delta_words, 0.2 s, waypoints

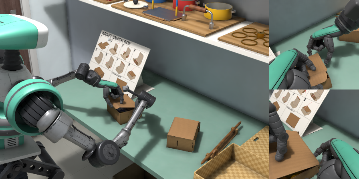R 8 922 1449, -33 90 29, 35 -17 92, 36, tips 15 12 124, 15 82 126, 6 43 74, -10 41 66, -21 39 60. L -89 878 1428, 27 92 -28, -87 11 -49, 22, tips 15 -21 124, 15 -73 125, 7 -43 74, -10 -40 66, -21 -39 59. Base. Camera 984, 0 49 87, 100 0 0

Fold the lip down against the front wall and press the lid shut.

R right 0 tipaway 0 close 1t500500500i499500500m500500500r500500500l500500499 L right 8 down 5 away 5 tipaway 2 tipright 4 open 1t500500500i500500500m500500500r500500500l500500500 B500500500
